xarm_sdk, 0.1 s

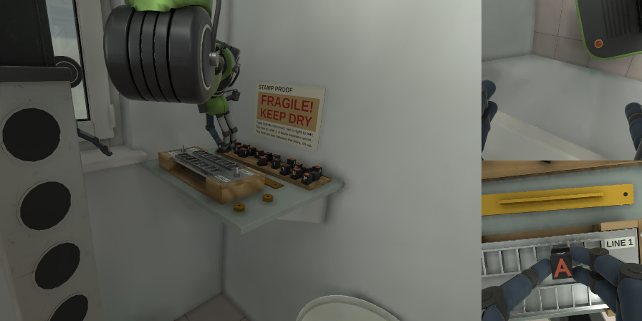R 362 -126 113, 22 -16 -96, -43 -90 5, 17, tips 0 -17 145, 12 17 146, -12 17 146. L 153 193 52, 32 -11 -94, -88 32 -34, 126, tips 0 75 145, 12 -74 147, -12 -74 147. Base. Camera -312 -472 309, 87 37 -31, 41 -91 4
right.set_servo_cartesian([362.3, -126.1, 112.8, 177.0, -15.1, -24.5])
right.set_gripper_position(116)
right.move_thumb(0.0, -17.4, 145.4)
right.move_index(11.5, 16.9, 146.5)
right.move_middle(-11.5, 16.9, 146.5)
left.set_servo_cartesian([152.9, 192.9, 52.0, -159.9, 0.3, -110.1])
left.set_gripper_position(850)
left.move_thumb(0.0, 75.2, 145.4)
left.move_index(11.5, -74.1, 146.5)
left.move_middle(-11.5, -74.1, 146.5)
base.move(0.0, 0.0, 0.0)

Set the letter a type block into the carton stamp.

right.set_servo_cartesian([362.3, -125.7, 112.4, 176.9, -15.2, -24.6])
right.set_gripper_position(17)
right.move_thumb(0.0, -13.7, 144.3)
right.move_index(11.5, 14.5, 145.6)
right.move_middle(-11.5, 14.5, 145.6)
left.set_servo_cartesian([153.0, 192.8, 52.0, -160.0, 0.3, -110.1])
base.move(0.0, 0.1, 0.0)
